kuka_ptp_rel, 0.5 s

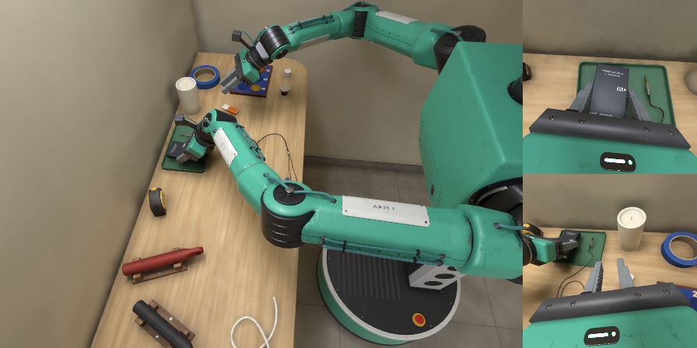R joints 59 57 -57 109 50 -58 -145, 701 -285 939, 73 22 -65, 28 -96 0, 25. L joints 88 -1 -108 60 56 -52 -109, 805 -95 835, 65 -10 -75, -15 -99 0, 60. Torso joints 562. Camera 488 489 1625, 7 -55 -83, -99 -11 -1

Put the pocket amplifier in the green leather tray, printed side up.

R: PTP_REL {A1 -0.08, A2 0.25, A3 0.06, A4 0.04, A5 0.21, A6 0.31, A7 -0.22}
L: PTP_REL {A1 -0.02, A2 -0.09, A3 -0.01, A4 -0.13, A5 0.01, A6 0.00, A7 -0.02}
L: GRIP(49.6)
